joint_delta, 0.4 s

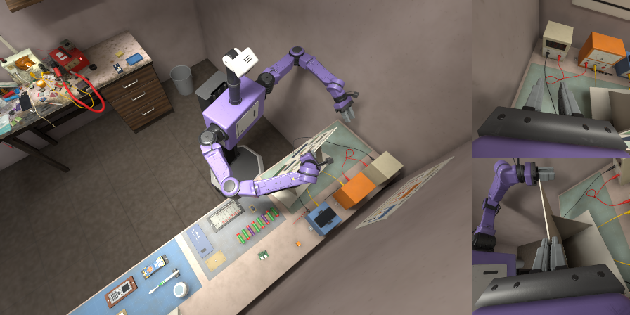R joints 94 30 105 78 108 90 -45, 523 14 338, -22 79 -58, 86 -13 -50, 7. L joints 84 91 102 116 63 56 5, 565 397 239, 75 -13 -65, -18 -98 0, 30. Torso joints 717. Base. Camera 588 -576 1363, -31 30 -90, 77 63 -5

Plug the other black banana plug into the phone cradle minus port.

R494466482409493529431493 L500501500501500500500500 B500500500
